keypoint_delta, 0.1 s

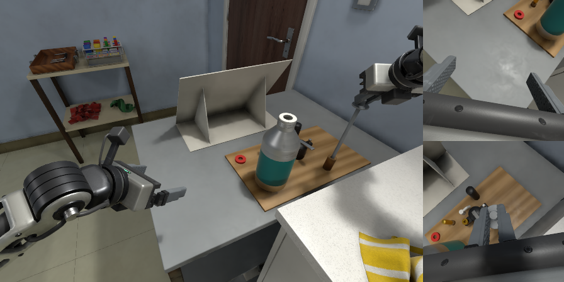R 382 245 456, 8 76 64, 99 0 -13, 13. L -116 360 292, 39 67 63, 85 0 -53, 110. Base. Head -15 40. Camera 1309, 0 64 77, 100 0 0

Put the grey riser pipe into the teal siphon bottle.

R498459499511500498486500502 L500500500
